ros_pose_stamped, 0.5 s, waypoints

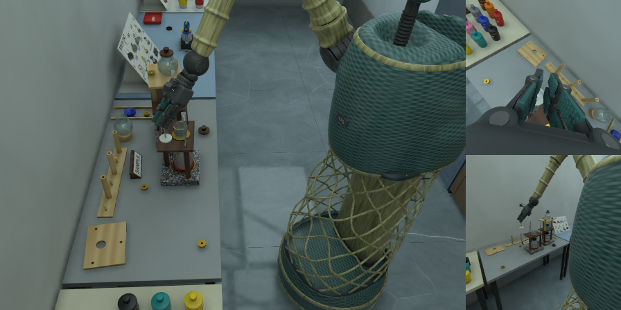R 752 -267 1120, 63 13 -76, 20 -98 0, 13. Base. Camera 993 786 1972, -32 -65 -69, -91 42 2
pose: {position: {x: 0.7518, y: -0.2670, z: 1.1196}, orientation: {x: -0.934, y: -0.093, z: -0.342, w: 0.034}}
gripper: {position: 0.0126}
base: {forward: 0.0000, left: 0.0000, turn_left: 0.000}

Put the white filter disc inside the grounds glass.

pose: {position: {x: 0.6815, y: -0.3596, z: 1.1206}, orientation: {x: -0.939, y: 0.045, z: -0.341, w: -0.020}}
gripper: {position: 0.0000}
